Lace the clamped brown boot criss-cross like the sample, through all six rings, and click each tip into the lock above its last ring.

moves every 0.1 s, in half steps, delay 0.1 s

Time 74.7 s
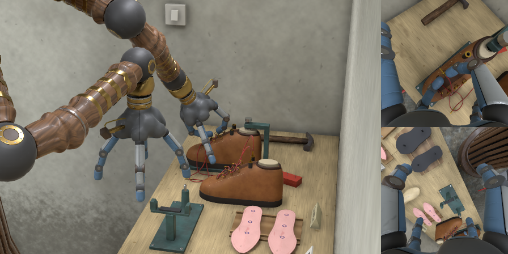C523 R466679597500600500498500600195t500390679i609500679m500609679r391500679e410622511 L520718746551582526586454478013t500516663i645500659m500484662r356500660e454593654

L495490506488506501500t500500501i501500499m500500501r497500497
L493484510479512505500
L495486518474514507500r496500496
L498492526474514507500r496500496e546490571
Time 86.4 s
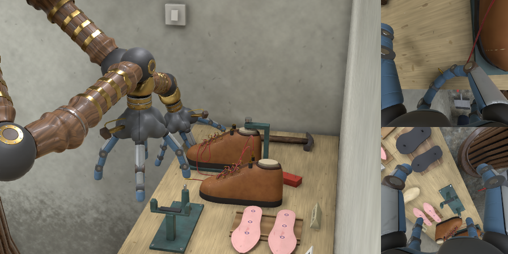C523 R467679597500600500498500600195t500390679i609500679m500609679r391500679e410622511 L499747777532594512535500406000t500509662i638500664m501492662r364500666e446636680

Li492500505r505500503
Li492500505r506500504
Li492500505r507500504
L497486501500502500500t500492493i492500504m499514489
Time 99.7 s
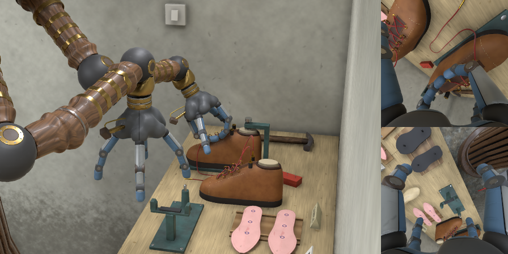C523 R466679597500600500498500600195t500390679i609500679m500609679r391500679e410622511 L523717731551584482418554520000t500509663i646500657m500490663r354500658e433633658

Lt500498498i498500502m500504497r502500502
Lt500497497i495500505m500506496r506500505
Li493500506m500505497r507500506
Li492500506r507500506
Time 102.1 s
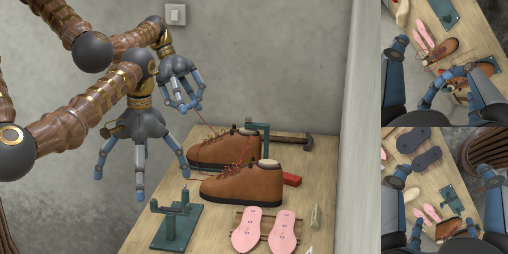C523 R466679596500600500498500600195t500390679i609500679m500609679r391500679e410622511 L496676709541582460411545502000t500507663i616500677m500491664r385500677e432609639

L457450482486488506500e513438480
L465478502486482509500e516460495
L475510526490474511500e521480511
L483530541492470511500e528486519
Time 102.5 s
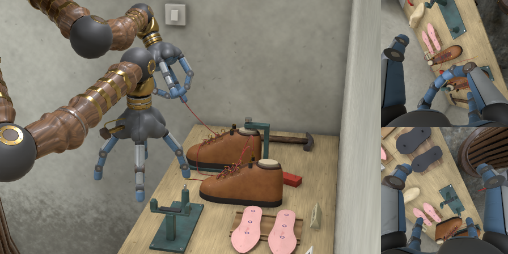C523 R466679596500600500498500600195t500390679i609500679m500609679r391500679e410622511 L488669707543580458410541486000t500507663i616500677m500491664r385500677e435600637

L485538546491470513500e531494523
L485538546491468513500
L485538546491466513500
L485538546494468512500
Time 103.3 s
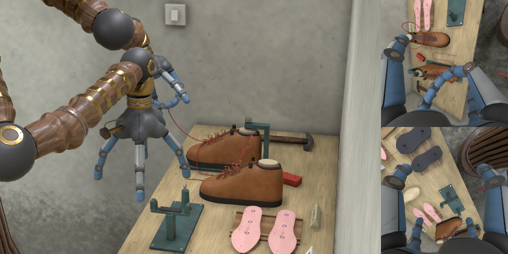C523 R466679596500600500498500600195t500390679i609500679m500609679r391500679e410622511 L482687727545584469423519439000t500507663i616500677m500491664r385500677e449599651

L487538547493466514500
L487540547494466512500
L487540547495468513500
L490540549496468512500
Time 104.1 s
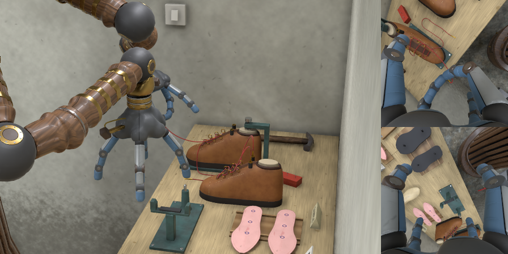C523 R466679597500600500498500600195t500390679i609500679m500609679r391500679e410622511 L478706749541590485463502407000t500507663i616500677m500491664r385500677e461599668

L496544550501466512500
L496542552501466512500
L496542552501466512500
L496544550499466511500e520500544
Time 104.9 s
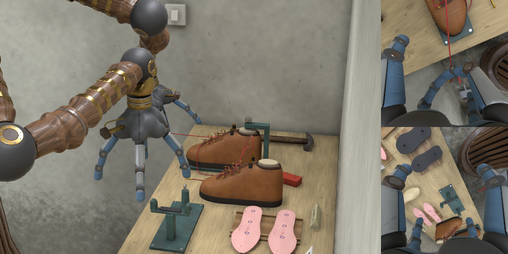C523 R467679597500600500498500600195t500390679i609500679m500609679r391500679e410622510 L478728771528596503515498401000t500507663i616500677m500491664r385500677e468600685

L517558507502470505500t500485487m500525477e488530501
L529550509503478504500e479546489
L545536512502488501500e488534505
L555528515
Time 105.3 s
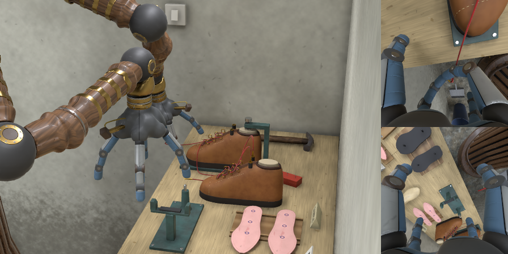C523 R466679596500600500498500600195t500390679i609500679m500609679r391500679e409622510 L483740773523597508534500406000t500507663i616500677m500491664r385500677e466607687

L561522521e501516528
L556516518e492530516
L547510513e492526511
L539508511e500514518
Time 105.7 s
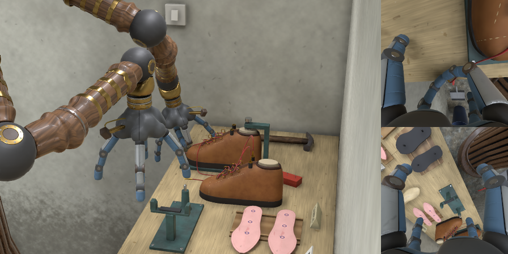C523 R467679597500600500498500600195t500390679i609500679m500609679r391500679e409622510 L496745776522597508535500406000t500506662i616500677m500491664r385500677e465612691

L536506512
L523504508
L509500505
hold
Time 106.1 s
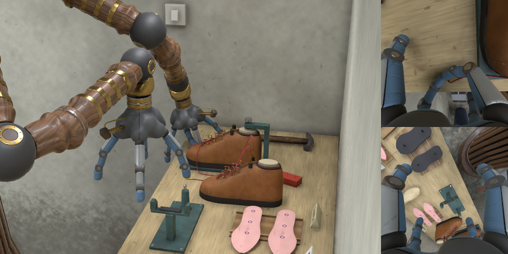C523 R467679597500600500498500600195t500390679i609500679m500609679r391500679e409622510 L503746778522597509535500406000t500506662i616500677m500491664r385500677e466612694

hold
Lt500487488m500523479
Lt500494495m500511491
Lt500501500m500500501
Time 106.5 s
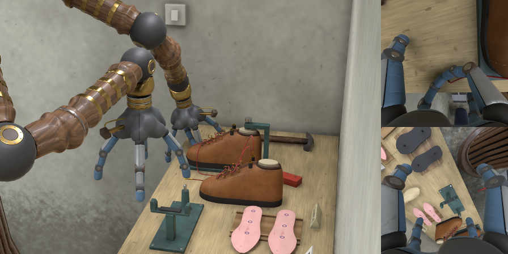C523 R466679596500600500498500600195t500390679i609500679m500609679r391500679e409622510 L503746778523597509535500406000t500506662i616500677m500491664r385500677e466612694

Lm500499500
Lt500503500i505500497m500497500r494500497
Lt500508500i517500491m500492499r482500490
Li520500489m500494499r480500489
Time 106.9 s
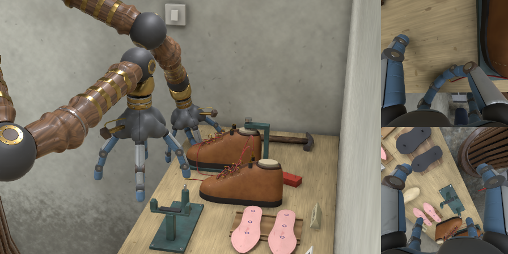C523 R467679597500600500498500600195t500390679i609500679m500609679r391500679e409622510 L503746778523597509535500406000t500509663i618500676m500489664r382500676e466612694

Li519500488r480500488
Li513500490r485500489
Li509500493r490500492
Li507500494
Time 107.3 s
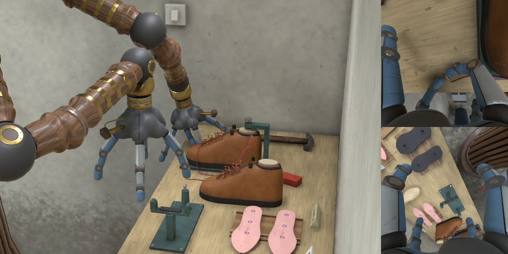C523 R466679597500600500498500600195t500390679i609500679m500609679r391500679e409622510 L503746778523597509535500406012t500516663i640500663m500484663r359500662e466612694

Lr497500497
Li502500498r495500496
L494496499
L488492498502500496500i501500499
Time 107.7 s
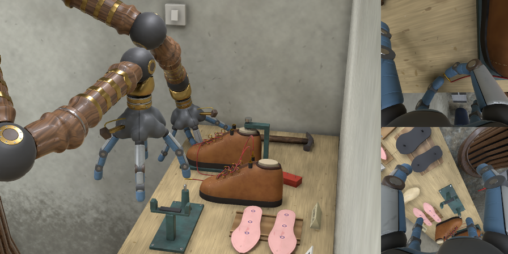C523 R466679597500600500498500600195t500390679i609500679m500609679r391500679e409622510 L503746778523597509535500406012t500516663i645500658m500484663r358500661e466612693

L479494493503500490500r496500496
L470500489506500485500
L476502494505500487500
L489500499r496500496
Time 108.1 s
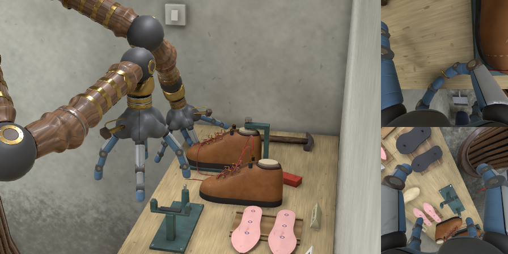C523 R466679597500600500498500600195t500390679i609500679m500609679r391500679e409622510 L498745777530595512535500406012t500516663i646500658m500484663r357500660e462616687

L497500501501500498500
hold
hold
L498500504500504500500
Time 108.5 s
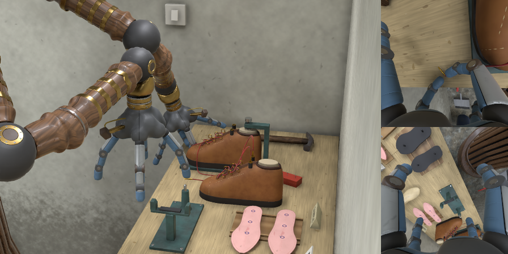C523 R467679597500600500498500600195t500390679i609500679m500609679r391500679e410622510 L498745776532594512535500406012t500516663i646500658m500484663r357500660e462616686

L499504506498510499500
L499508506498510499500
L498510504
L499508502
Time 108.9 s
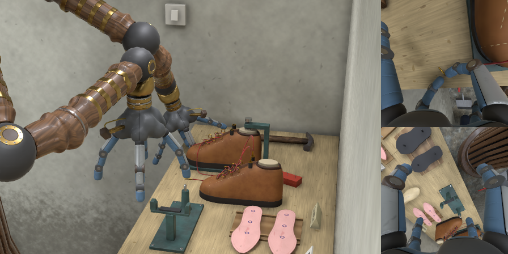C523 R466679597500600500498500600195t500390679i609500679m500609679r391500679e410622510 L498746777533594510530500405012t500516663i646500658m500484663r357500660e461619688

hold
hold
hold
Lt500497501m500503501r497500497
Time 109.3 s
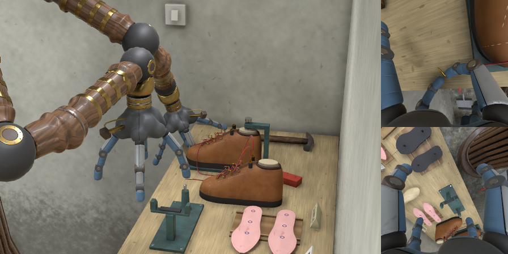C523 R466679596500600500498500600195t500390679i609500679m500609679r391500679e410622510 L498747777533594510530500405011t500515662i646500658m500485662r357500660e461619688

Lt500496501m500504501
Lt500496501m500504501
Lt500496500m500505500
Lt500496500m500505500
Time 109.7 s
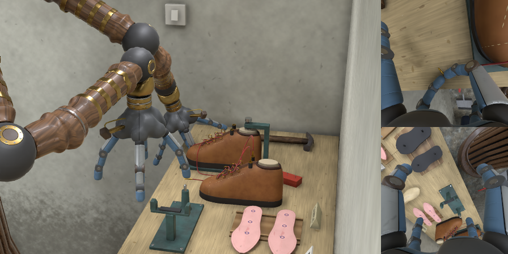C523 R466679596500600500498500600195t500390679i609500679m500609679r391500679e410622510 L498747777533594510530500405002t500511662i646500658m500489662r358500661e461619688

Lt500496501
Lt500499500i499500501m499502499
Lt500496497i494500505m499506495r499500499
Lt500494496i492500506m499510493r504500503
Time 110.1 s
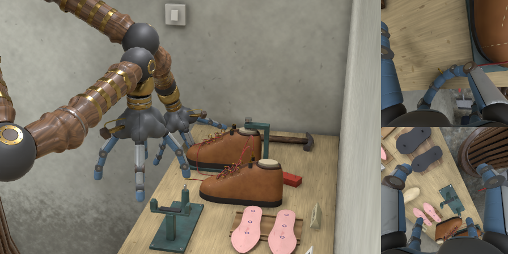C523 R466679596500600500498500600195t500390679i609500679m500609679r391500679e410622510 L498746777533594510530500405000t500508663i645500658m501491663r358500661e461619688

Lt500494496i492500506r507500506
Li492500506r507500506
Li492500506r505500504
Li492500505r504500503
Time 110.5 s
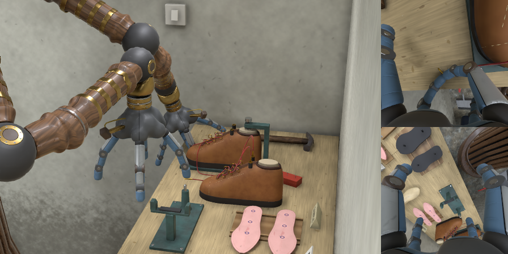C523 R466679596500600500498500600195t500390679i609500679m500609679r391500679e410622510 L498746777533594510530500405000t500508663i636500665m500491663r366500668e461619688

Li492500505r503500502
Li492500505
L497496501500502500500t500492494i492500505m500512491
L497468496501504503500t500489491i492500504m500517486e508478489
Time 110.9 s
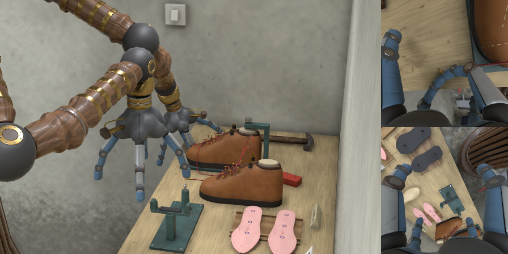C523 R466679596500600500498500600195t500390679i609500679m500609679r391500679e410622510 L498746777533594510530500405000t500508663i626500672m500492663r370500671e461619688

L498438490503508504500t500491493i492500504m500515488r502500501e512458472
L503416477504516509500i493500503m500514489e509448457
L504408466507524513500t500490492m500516487r502500501e504446448
L507404461506528514500t500489491m500518485r503500502
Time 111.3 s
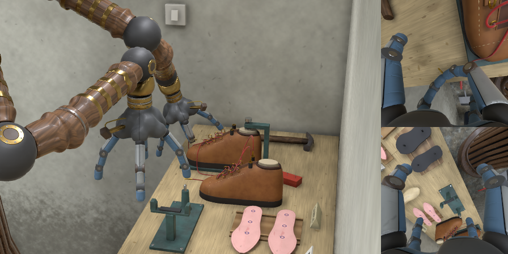C523 R467678597500600500498500600195t500390679i609500679m500609679r391500679e409622510 L499732773529595510520504402000t500508663i617500676m500491663r372500672e462608678

L508402459506528514500r504500502
L511404458508528515500
L511408456507530517500e489446447
L515416454507530517500r503500501e488448453
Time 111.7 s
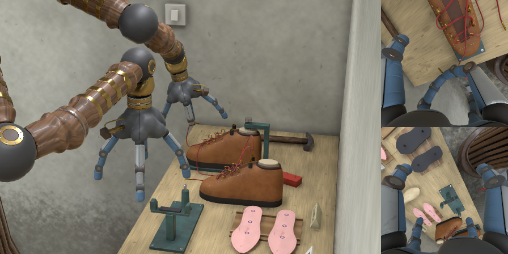C523 R466679596500600500498500600195t500390679i609500679m500609679r391500679e410622510 L501711764521597510497511401000t500508663i616500677m500491663r376500674e460596665

L517426450507532517500r504500502e482458452
L519432447507532517500e478468452
L521434443508532515500r504500502e477468454
L521434443508532515500
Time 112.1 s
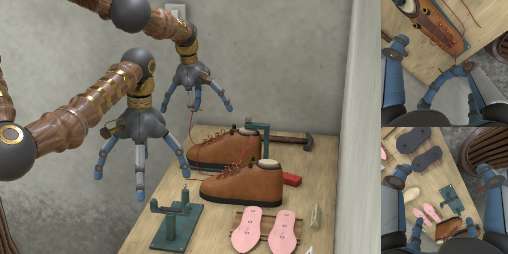C523 R466679597500600500498500600195t500390679i609500679m500609679r391500679e410622511 L505694752511599512472515405000t500508663i616500677m500491663r380500675e455588654

L522434446509532518500
L522436446509532518500
L522436446508532515500r502500500e476474467
L520436445508530515500e477474470
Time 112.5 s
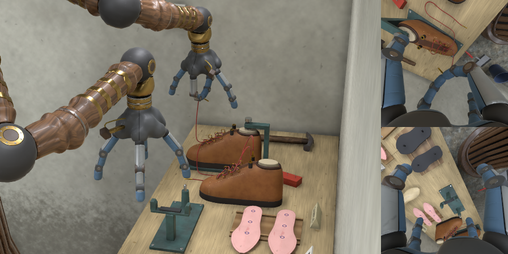C523 R466679596500600500498500600195t500390679i609500679m500609679r391500679e410622511 L509680739502599517447516417000t500508663i616500677m500491663r382500677e449582644

L520436445507530517500e478476473
L520438445507532517500
L522436446507532517500
L520436445508532515500
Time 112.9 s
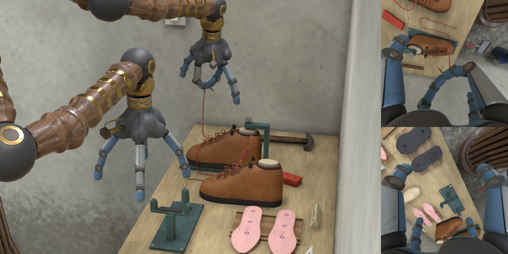C523 R466679596500600500498500600195t500390679i609500679m500609679r391500679e410622511 L514665726495597523426512433000t500508663i616500677m500491663r384500677e443577638

L518438448508532515500e484480483
L515440454508530515500e489476487
L512442464508530515500
L508446480508532515500
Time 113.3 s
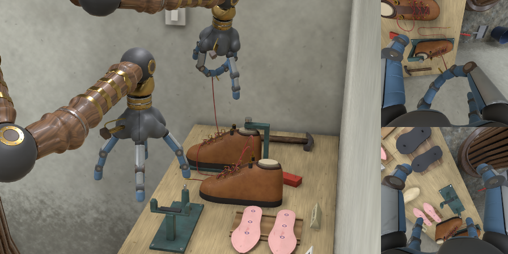C523 R466678596500600500498500600195t500390679i609500679m500609679r391500679e410622511 L518651715490594532411506454000t500508663i616500677m500491663r384500676e439572634

L502456492506528514500
L500474500504514509500
hold
Lt500491492i499500501m500515487r501500501
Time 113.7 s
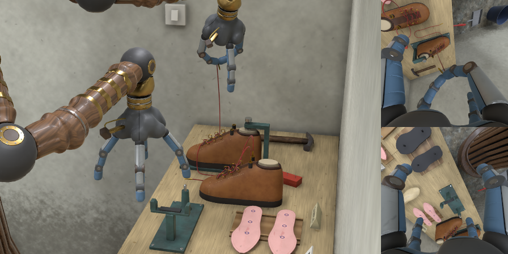C523 R466679596500600500498500600195t500390679i609500679m500609679r391500679e410622511 L519644713488592537405500469000t500508663i616500677m500491663r384500676e438571633

Lt500494495m500510492r502500501
Lt500495496m500509493r501500501
hold
hold
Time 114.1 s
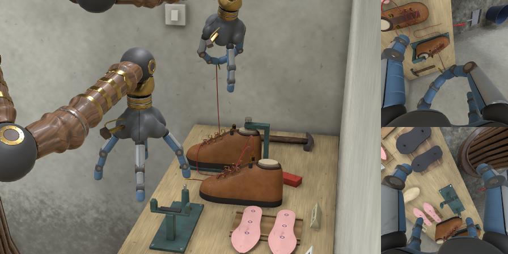C523 R466679597500600500498500600195t500390679i609500679m500609679r391500679e410622511 L519644713487592537405500469000t500508663i615500677m500491663r385500677e438571633

hold
hold
hold
hold
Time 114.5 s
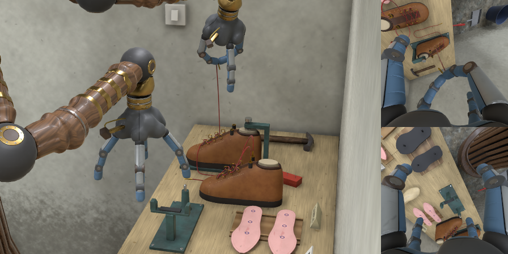C523 R466679596500600500498500600195t500390679i609500679m500609679r391500679e410622511 L519644713487592537405500469000t500508663i615500678m500491663r385500677e438571633

hold
hold
hold
hold
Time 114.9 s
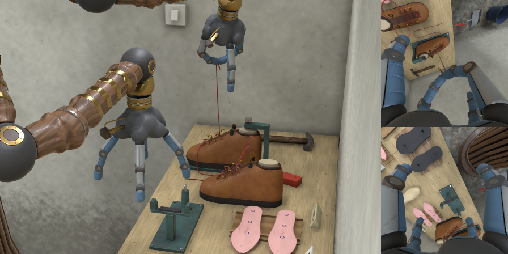C523 R466679596500600500498500600195t500390679i609500679m500609679r391500679e410622511 L519644713487592537405500469000t500508663i615500678m500491663r385500677e438571633

hold
hold
hold
L502514505508514497500
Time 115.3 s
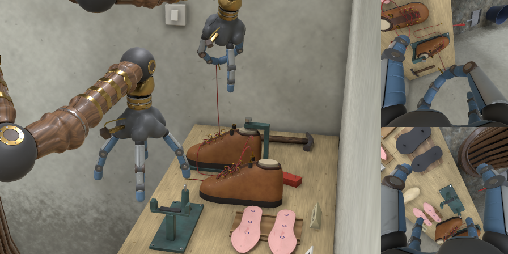C523 R466679596500600500498500600195t500390679i609500679m500609679r391500679e410622511 L519644713487592537405500469000t500508663i615500678m500491663r385500677e438571633

L507530508517526498500e476546485
L509536509522530498500i501500499m500510492r499500500e469552482
L508536511523530499500t500493494m500512491
L508536511523530499500t500492493m500513489
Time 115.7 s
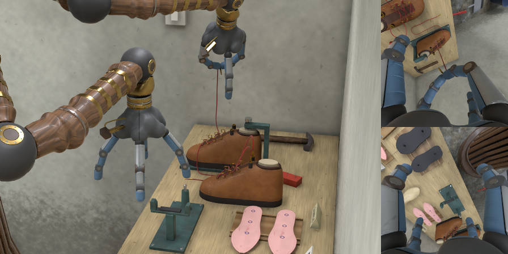C523 R466679596500600500498500600195t500390679i609500679m500609679r391500679e410622511 L522650715497586550401504487000t500508663i615500677m500491663r384500677e432582629

L510534512522530496500t500491493m500515488
L509536514522530496500t500490491m500517486
L507536513522530498500t500489491m500518485
L508536511522530498500e461560498
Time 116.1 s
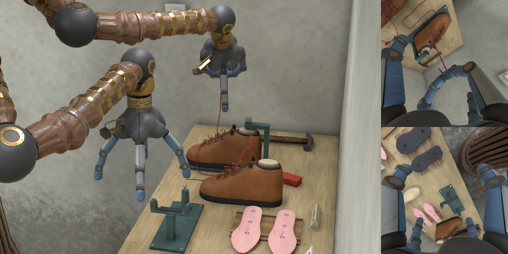C523 R466679596500600500498500600195t500390679i609500679m500609679r391500679e410622511 L525658718511576564401505511000t500508663i616500677m500491663r384500677e422596627

L508536511522530498500e460558499
L508536511521530495500
L507538513521530495500
L508540515521530495500
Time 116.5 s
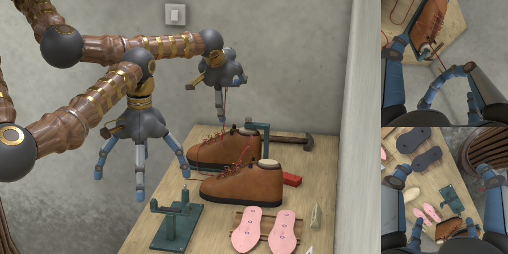C523 R466679596500600500498500600195t500390679i609500679m500609679r391500679e410622511 L528666720528565571406503534000t500508663i616500677m500491663r384500677e412610627

L508548520521530495500
L504562527519528494500e460572524
L503572533516528490500e461576532
L504578536515528488500e460582542
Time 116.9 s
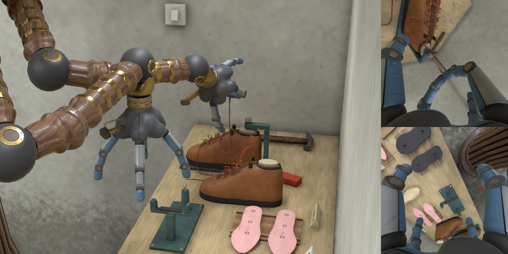C523 R466679596500600500498500600195t500390679i609500679m500609679r391500679e410622511 L531678725546552572416500554000t500508663i616500677m500491663r384500677e403627632

L502578535513526489500e463582549
L501568528509520491500e471568546
L500558522505514494500
L500550513502508496500t500490492i499500501m500516487
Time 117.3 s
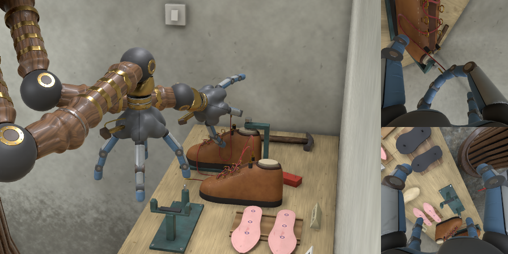C523 R466678597500600500498500600195t500390679i609500679m500609679r391500679e410622511 L532693731562541567427500568000t500508663i616500677m500491663r384500677e396642642

L499540511t500492493m500514489
L498522504t500495496i498500501m500509493r501500500
L496506503i499500500
hold
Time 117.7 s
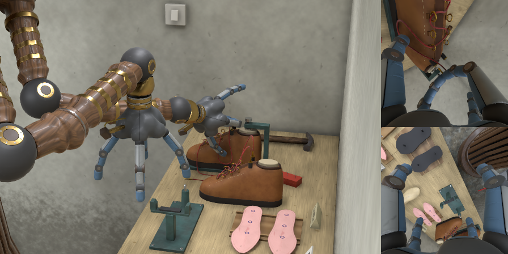C523 R467679597500600500498500600195t500390679i609500679m500609679r391500679e410622511 L533701732564540566428500569000t500508663i615500677m500491663r385500678e395646646

Li501500500
hold
hold
hold
hold
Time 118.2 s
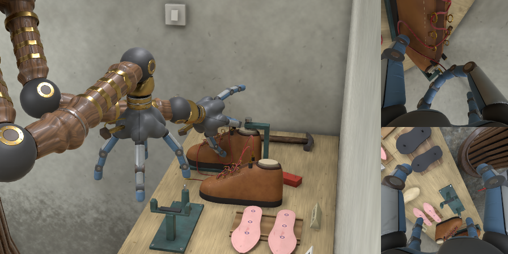C523 R466679597500600500498500600195t500390679i609500679m500609679r391500679e410622511 L533701732563541566428500569000t500508663i615500677m500491663r385500677e395646646

hold
L499504502
L499510502
L498512504
L496508503
